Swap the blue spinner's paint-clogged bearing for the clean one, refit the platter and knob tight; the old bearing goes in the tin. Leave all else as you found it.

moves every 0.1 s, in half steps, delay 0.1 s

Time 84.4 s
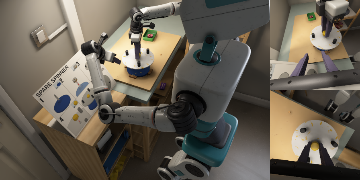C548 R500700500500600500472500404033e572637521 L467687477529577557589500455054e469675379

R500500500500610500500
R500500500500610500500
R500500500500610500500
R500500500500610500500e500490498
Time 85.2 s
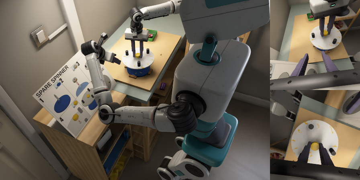C548 R500700500500600500407500535033e572634520 L467687477529577557589500455054e470675379

R502500500498610500500
R502500500498610500500
R504500500498610500500
R504500498498610498500
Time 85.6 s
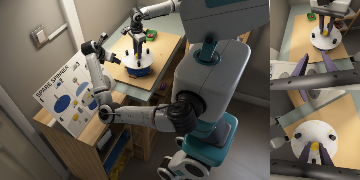C548 R500700500499600500462500593033e572632520 L467687477529577557589500455054e470675379

R504500498498610498500e500486496
R504500498498608498500
R504500498498608500500
R504500498498610500500
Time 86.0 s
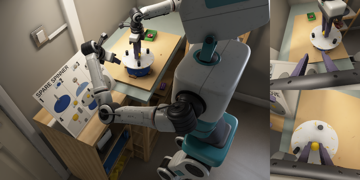C548 R500700500500600501542500591033e572629519 L467687477529577557589500455054e469676379

R502500496498610500500
R502500496498610500500e500486496
R502500496498608500500
R502500496498608500500
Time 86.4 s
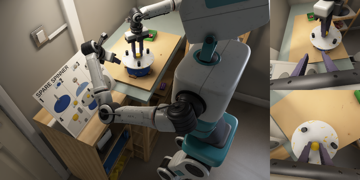C548 R500700500500600501595500530033e572627519 L467687477529577557589500455054e470675379

R502500496498610500500
R502500496498610502500
R500500496498608502500
R500500496498602500510e500482494
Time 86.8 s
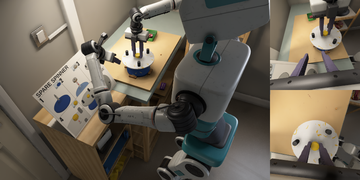C548 R500700500500600500587500451033e572625518 L467687477529577557589500455054e470675379

R500500496500564500500
R500500498500522500500
hold
hold
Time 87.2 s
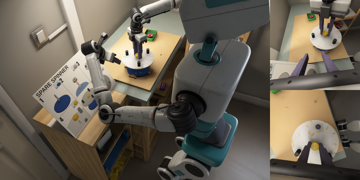C548 R500700500500600500554500416042e572622517 L467687477529577557589500455054e470675379

hold
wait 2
R500500500500454500500
R500500500500410500500
R500500500500392500500
